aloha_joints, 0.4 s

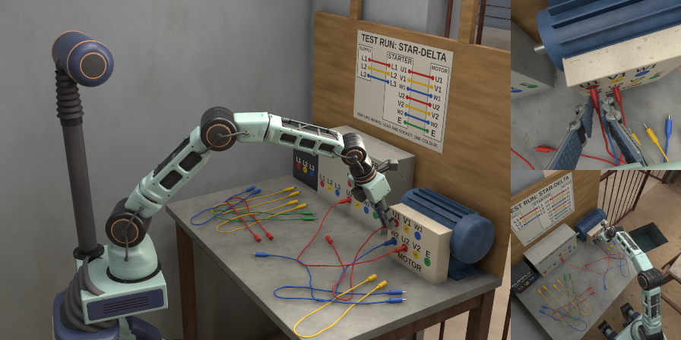R joints 21 38 8 69 11 47 -31, 733 -142 136, 48 9 -87, 17 -99 -1, 12. Torso joints 214. Base. Camera -120 -1508 949, 29 88 -38, 95 -32 -1
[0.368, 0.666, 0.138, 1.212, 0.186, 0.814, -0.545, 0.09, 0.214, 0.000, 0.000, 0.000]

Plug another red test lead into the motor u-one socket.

[0.362, 0.691, 0.145, 1.173, 0.194, 0.806, -0.542, 0.00, 0.214, 0.000, 0.000, 0.000]
